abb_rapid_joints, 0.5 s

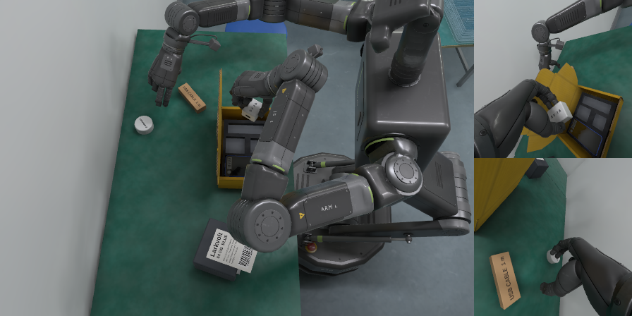R joints 86 22 -62 71 85 -71 -45, 637 -49 868, 23 -3 -97, 13 99 0, 64, tips 15 7 125, 23 86 125, 6 87 126, -9 40 66, -21 39 60. L joints 113 32 -67 129 80 -100 65, 389 59 1016, 8 12 -99, -89 46 -1, 33, tips 16 -12 125, 23 -61 124, 5 -60 123, -10 -40 66, -22 -39 60. Torso joints 177. Base. Camera 368 593 1818, 4 -43 -90, -99 -14 3
T_ROB_R: MoveAbsJ [86.1,22.2,-61.6,70.6,85.0,-70.8,-45.3], vmax, fine, tool0;
T_ROB_R: g_MoveTo 64.1;
T_ROB_R: Set_thumb [15.2,7.5,124.5];
T_ROB_R: Set_index [23.4,86.4,125.2];
T_ROB_R: Set_middle [6.4,86.8,125.5];
T_ROB_R: Set_ring [-9.5,40.1,66.5];
T_ROB_R: Set_little [-21.4,39.3,59.9];
T_ROB_L: MoveAbsJ [113.4,32.2,-66.7,129.4,79.9,-99.9,64.9], vmax, fine, tool0;
T_ROB_L: g_MoveTo 33.3;
T_ROB_L: Set_thumb [15.8,-12.2,125.1];
T_ROB_L: Set_index [22.8,-60.8,124.4];
T_ROB_L: Set_middle [4.6,-60.2,123.3];
T_ROB_L: Set_ring [-10.0,-40.2,66.4];
T_ROB_L: Set_little [-21.5,-39.3,59.5];
Set_torso [177.0];
Set_base [0.0,0.0,0.0];

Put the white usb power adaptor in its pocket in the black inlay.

T_ROB_R: MoveAbsJ [90.5,3.3,-63.0,41.9,82.6,-64.8,-53.2], vmax, fine, tool0;
T_ROB_R: g_MoveTo 64.6;
T_ROB_R: Set_thumb [15.1,7.3,124.5];
T_ROB_R: Set_index [23.4,86.2,125.2];
T_ROB_R: Set_middle [6.5,86.6,125.5];
T_ROB_R: Set_ring [-9.5,40.1,66.6];
T_ROB_R: Set_little [-21.2,39.3,60.1];
T_ROB_L: MoveAbsJ [119.5,21.1,-93.6,135.0,73.1,-101.4,109.8], vmax, fine, tool0;
T_ROB_L: g_MoveTo 18.7;
T_ROB_L: Set_thumb [16.6,-27.3,123.1];
T_ROB_L: Set_index [21.8,-54.5,122.3];
T_ROB_L: Set_middle [4.7,-54.7,120.9];
T_ROB_L: Set_ring [-10.1,-41.0,66.0];
T_ROB_L: Set_little [-20.9,-38.9,60.0];
Set_torso [173.9];
Set_base [-0.2,0.0,0.0];
